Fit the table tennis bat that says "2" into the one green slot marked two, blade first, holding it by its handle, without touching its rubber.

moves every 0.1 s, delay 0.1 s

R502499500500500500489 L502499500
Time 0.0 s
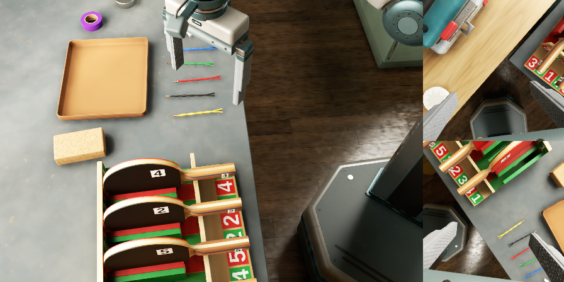C558 R496655378500600500419500559128e519585460 L545662259500600500419500559128e629607261

R503500496499503502500
R505501490498507504485
R508504480496511507500
R512507471495515509489
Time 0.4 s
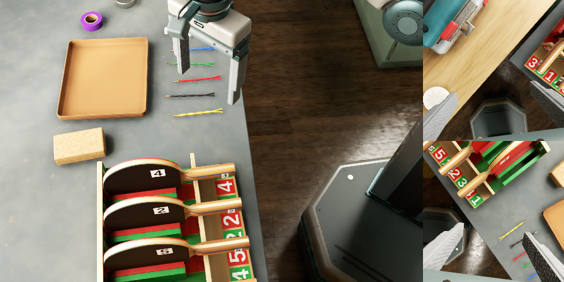C558 R497656376498600499422499563105e520584460 L545662259500600500419500559128e629607261

R515511463494517511500
R516515457493518512489
R517518454493519512500
R518521453492519511488e502469447
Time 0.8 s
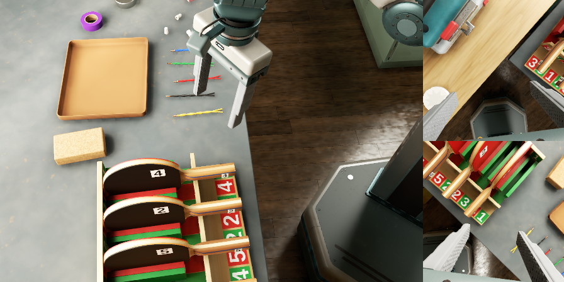C558 R501660365485599494436495576083e522576453 L545662259500600500419500559128e629607261

R518523453492518511500e495479443
R517525454492518511489e487491441
R515527455492518511500e481501437
R513528456492518511500e478508433 L501499501
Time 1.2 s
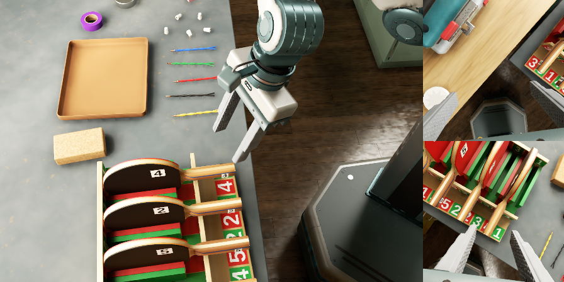C558 R506667350471595492454494589060e522567435 L545662259500600500419500559128e629607261

R511528459492518511500e476515433
R508527464492518511500e476522436
R504523472493517511500e477526446
R501518480493515509500e480527458
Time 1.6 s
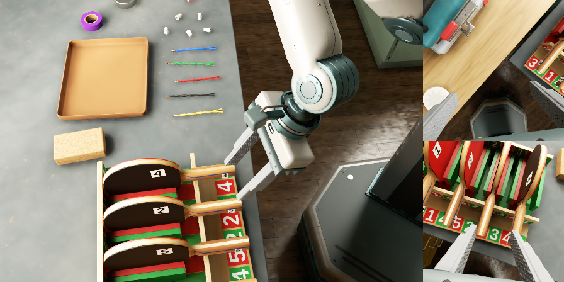C558 R509677337458590492474496597060e516570414 L545662259500600500419500559128e629607261

R499511488495511507500e484522473
hold
hold
hold
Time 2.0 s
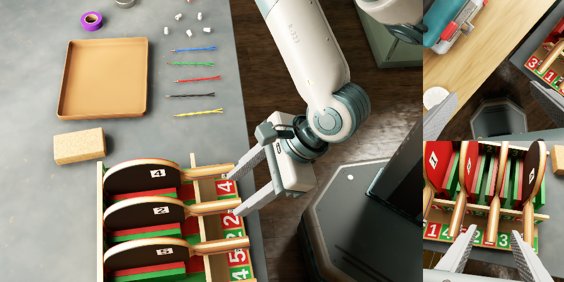C558 R509681333451587493486500599060e511577403 L544662259500600500419500559128e629607261

R502499500
hold
R501501500500500500495
R498505499e491513499
R495512499500499500495e484523500
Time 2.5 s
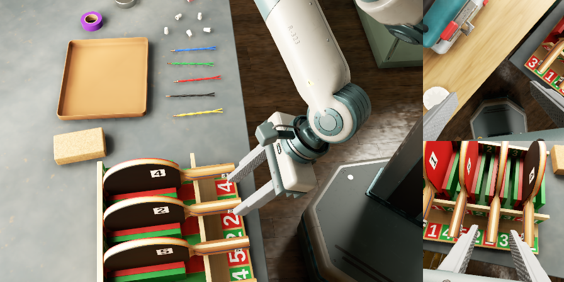C558 R509681333450587493486500599055e511577402 L545662259500600500419500559128e629607261

R490520498e481529499
R487525498500499500496
R487525498
R489521498499500500495
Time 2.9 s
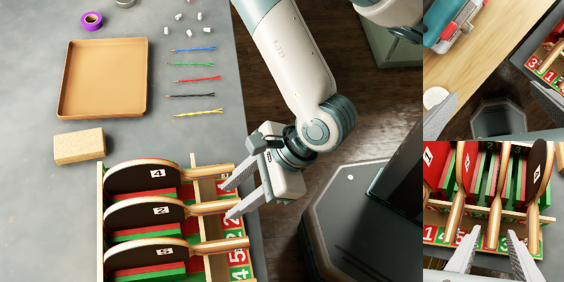C558 R506687333451587493485500599046e506584402 L544662259500600500419500559128e629607261

R492515499
R494511499500500500495
R497507500
R499504500
